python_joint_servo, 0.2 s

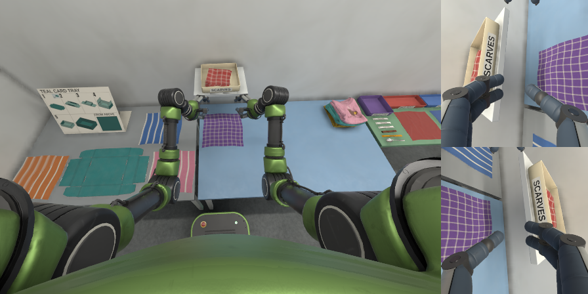R joints 1 18 106 25 -111 -12, 662 -119 1076, 72 50 -48, 57 -1 82, 30, tips 0 -24 146, 12 23 147, -12 23 147. L joints -7 20 103 23 -108 -7, 666 46 1076, 70 -53 -48, -56 1 -83, 30, tips 0 24 145, 12 -23 146, -12 -23 147. Torso joints 685. Base. Camera 99 -3 1673, 48 -2 -88, -4 -100 0
right.servo_j([0.025, 0.321, 1.843, 0.439, -1.935, -0.209])
right.gripper.move(0.030)
right.move_thumb(0.000, -0.024, 0.146)
right.move_index(0.012, 0.023, 0.147)
right.move_middle(-0.012, 0.023, 0.147)
left.servo_j([-0.123, 0.346, 1.803, 0.403, -1.881, -0.126])
left.gripper.move(0.030)
left.move_thumb(0.000, 0.024, 0.145)
left.move_index(0.012, -0.023, 0.146)
left.move_middle(-0.012, -0.023, 0.147)
torso.move(0.685)
base.move(0.000, 0.000, 0.000)

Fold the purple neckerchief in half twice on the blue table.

right.servo_j([0.038, 0.292, 1.768, 0.441, -1.925, -0.227])
right.move_thumb(0.000, -0.025, 0.146)
left.servo_j([-0.116, 0.318, 1.730, 0.410, -1.869, -0.134])
left.move_middle(-0.012, -0.023, 0.146)
